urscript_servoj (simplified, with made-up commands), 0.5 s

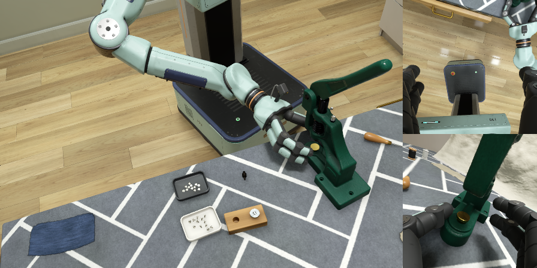R joints 72 92 54 108 -28 -50 14, 727 -314 45, 99 10 -13, 14 -93 34, 61, tips 0 -39 176, 15 46 178, -15 45 178. L joints -45 38 -8 81 -37 88 107, 523 -86 381, 0 0 -100, 0 -100 0, 152, tips 0 92 177, 15 -91 178, -15 -91 178. Torso joints 518. Camera 1074 -783 811, -56 28 -78, 57 82 -11
right: servoj([1.2653, 1.6060, 0.9352, 1.8853, -0.4944, -0.8666, 0.2378])
right: rq_move(152)
right: set_thumb([0.000, -0.039, 0.176])
right: set_index([0.015, 0.046, 0.178])
right: set_middle([-0.015, 0.045, 0.178])
left: servoj([-0.7784, 0.6665, -0.1328, 1.4167, -0.6480, 1.5323, 1.8639])
left: rq_move(0)
left: set_thumb([0.000, 0.092, 0.177])
left: set_index([0.015, -0.091, 0.178])
left: set_middle([-0.015, -0.091, 0.178])
set_torso([0.518])

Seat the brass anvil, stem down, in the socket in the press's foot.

right: servoj([1.2525, 1.5648, 0.9218, 1.9147, -0.4350, -0.8795, 0.1963])
right: rq_move(100)
right: set_thumb([0.000, -0.070, 0.175])
left: servoj([-0.7773, 0.6639, -0.1337, 1.4157, -0.6488, 1.5358, 1.8614])
set_torso([0.517])
